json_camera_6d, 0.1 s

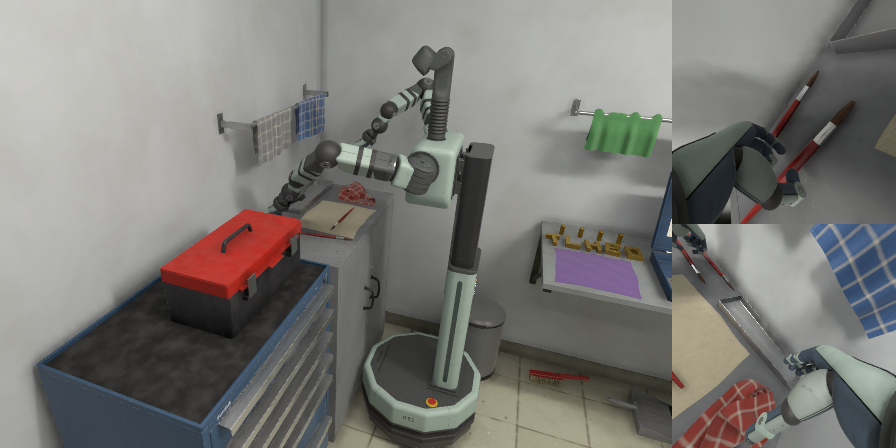R 87 -272 2033, -1 90 44, -94 -17 31, 81, tips 13 -10 103, 18 89 104, 3 90 105, -11 90 102. L -251 12 1831, -1 90 43, 87 22 -44, 14, tips 14 -21 90, 14 -57 91, 5 -37 62, -9 -34 56. Base. Camera 1734, 2 -90 -44
{"right": {"position": [0.087, -0.272, 2.033], "rotation": [-0.353, 0.404, -0.844, -0.936, -0.166, 0.312], "gripper": 0.081, "thumb": [0.013, -0.010, 0.103], "index": [0.018, 0.089, 0.104], "middle": [0.003, 0.090, 0.105], "ring": [-0.011, 0.090, 0.102]}, "left": {"position": [-0.251, 0.012, 1.831], "rotation": [0.489, -0.374, 0.788, 0.872, 0.222, -0.436], "gripper": 0.014, "thumb": [0.014, -0.021, 0.090], "index": [0.014, -0.057, 0.091], "middle": [0.005, -0.037, 0.062], "ring": [-0.009, -0.034, 0.056]}, "base": [0.000, 0.000, 0.000]}

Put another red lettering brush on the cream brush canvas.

{"right": {"position": [0.087, -0.272, 2.033], "rotation": [-0.353, 0.404, -0.844, -0.936, -0.166, 0.311], "gripper": 0.081, "thumb": [0.013, -0.010, 0.103], "index": [0.018, 0.089, 0.104], "middle": [0.003, 0.090, 0.105], "ring": [-0.011, 0.090, 0.102]}, "left": {"position": [-0.251, 0.014, 1.832], "rotation": [0.488, -0.374, 0.789, 0.873, 0.222, -0.435], "gripper": 0.014, "thumb": [0.014, -0.021, 0.090], "index": [0.014, -0.058, 0.091], "middle": [0.005, -0.037, 0.062], "ring": [-0.009, -0.033, 0.055]}, "base": [0.000, 0.000, 0.000]}
